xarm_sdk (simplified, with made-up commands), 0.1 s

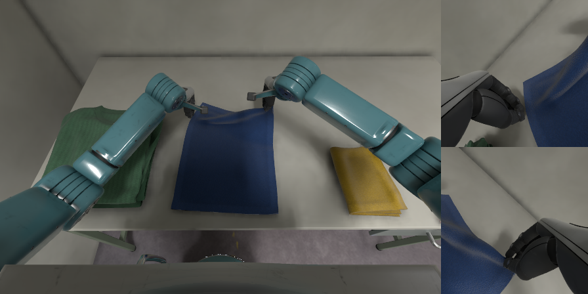R 578 -144 910, 4 0 -100, 100 -6 4, 0, tips 17 41 123, 21 56 125, 3 56 124. L 592 102 860, 3 0 -100, -100 6 -3, 0, tips 15 -43 124, 21 -54 125, 5 -50 125. Base. Head 0 57. Camera 129 0 1375, 54 0 -84, 0 -100 0
right.set_servo_cartesian([577.9, -143.8, 910.4, 178.0, -0.2, 86.8])
right.set_gripper_position(0)
right.move_thumb(16.7, 41.1, 122.6)
right.move_index(20.8, 56.4, 124.8)
right.move_middle(3.0, 55.7, 124.4)
left.set_servo_cartesian([592.0, 102.2, 859.9, -178.1, 0.1, -93.5])
left.set_gripper_position(0)
left.move_thumb(15.1, -43.3, 124.0)
left.move_index(21.1, -53.8, 125.3)
left.move_middle(4.6, -50.2, 125.0)
base.move(0.0, 0.0, 0.0)
head.move(0.0, 57.2)

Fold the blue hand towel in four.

right.set_servo_cartesian([577.7, -143.7, 909.3, 178.0, -0.2, 86.8])
right.move_thumb(19.0, 67.4, 109.4)
right.move_index(19.7, 36.7, 115.6)
right.move_middle(4.1, 46.9, 120.1)
left.set_servo_cartesian([594.0, 101.3, 859.0, -178.1, 0.1, -94.2])
left.move_thumb(15.0, -45.8, 123.1)
left.move_index(20.9, -51.7, 124.9)
left.move_middle(4.7, -48.7, 124.2)
base.move(0.0, -0.1, 0.0)
